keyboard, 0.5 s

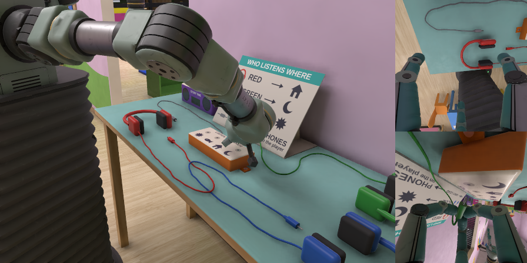R 117 369 839, -2 49 87, -96 -26 13, 9, tips 0 -15 132, 8 8 130, -9 8 131. L -211 199 1169, 0 100 0, 84 0 -55, 142, tips 0 82 147, 71 -41 147, -71 -41 147. Camera 1196, 0 40 92, 100 0 0

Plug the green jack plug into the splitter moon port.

R> f13 s2 i5 x9
